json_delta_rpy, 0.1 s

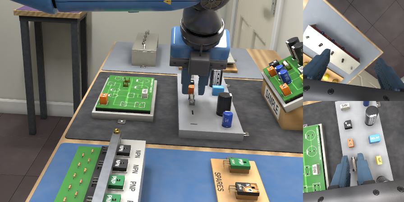R 518 -298 47, 25 43 -87, 86 -50 0, 19. L 562 119 129, 0 0 -100, 0 100 0, 94. Base. Camera 120 -878 298, 44 82 -38, 89 -46 4

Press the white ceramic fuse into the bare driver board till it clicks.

{"right": {"position": {"x": -0.3, "y": 0.1, "z": -2.2}}}
